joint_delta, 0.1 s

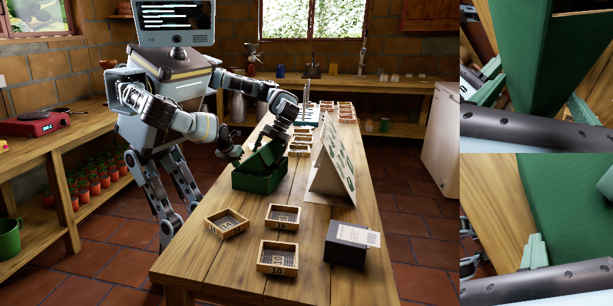R joints 114 27 -118 114 -119 38 5, 433 -13 815, 18 45 -88, 98 4 22, 0. L joints 102 20 -84 70 107 -77 -38, 543 28 887, -24 -44 -86, 96 4 -29, 99. Torso joints 422. Base. Camera 1175 -1102 1406, -55 75 -37, 81 58 -2

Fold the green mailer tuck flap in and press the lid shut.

R501500501498500500500501 L492502493512479521497490 B500500500
